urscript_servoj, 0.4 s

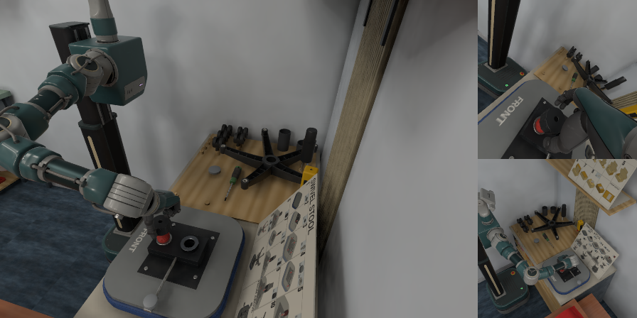R joints 50 80 -58 80 122 -85 -99, 426 -424 878, 1 0 -100, -4 100 0, 67, tips 15 6 125, 23 88 126, 6 88 126, -10 40 66, -22 39 59. Torso joints 668. Base. Camera 741 -842 1429, -20 80 -57, 97 25 2
servoj([0.8755, 1.3926, -1.0193, 1.3971, 2.1288, -1.4777, -1.7227])
rq_move(78)
set_thumb([0.015, 0.006, 0.125])
set_index([0.023, 0.088, 0.126])
set_middle([0.006, 0.088, 0.126])
set_ring([-0.010, 0.040, 0.066])
set_little([-0.022, 0.039, 0.059])
set_torso([0.668])
set_base([0.000, 0.000, 0.0000])

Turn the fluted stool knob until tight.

servoj([1.0512, 1.1853, -1.1027, 1.2680, 1.8706, -1.9395, -2.2776])
set_ring([-0.010, 0.041, 0.066])
